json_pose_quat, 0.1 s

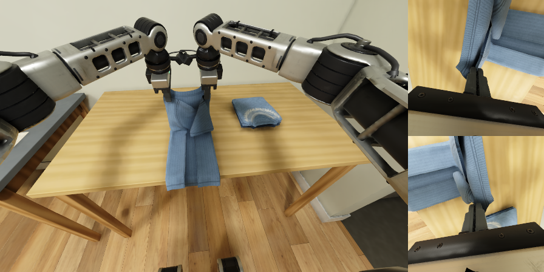R 609 -81 981, 26 -2 -97, 97 -4 26, 2. L 615 61 976, 26 -2 -97, -96 3 -26, 2. Base. Head -7 45. Camera 121 -10 1253, 71 -9 -70, -12 -99 0
{"right": {"position": [0.609, -0.081, 0.981], "rotation": [0.099, 0.716, 0.686, 0.085], "gripper": 0.002}, "left": {"position": [0.615, 0.061, 0.976], "rotation": [0.086, -0.689, 0.713, -0.100], "gripper": 0.002}, "base": [0.000, 0.000, 0.000], "head": [-0.122, 0.779]}

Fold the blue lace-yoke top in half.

{"right": {"position": [0.604, -0.074, 0.985], "rotation": [0.105, 0.724, 0.678, 0.077], "gripper": 0.000}, "left": {"position": [0.614, 0.068, 0.977], "rotation": [0.078, -0.679, 0.722, -0.106], "gripper": 0.000}}
